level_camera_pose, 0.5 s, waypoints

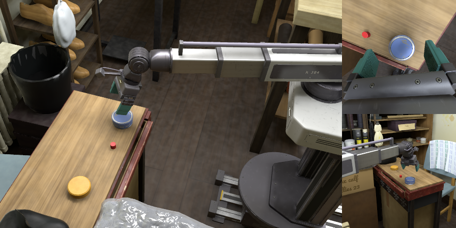R -124 944 898, -38 92 -12, -30 0 95, 94. Base. Camera 1796, 5 74 67, 100 -6 0
R469736474462592488470500595094 B500500500

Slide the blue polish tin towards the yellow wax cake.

R469759474461591488470500595094
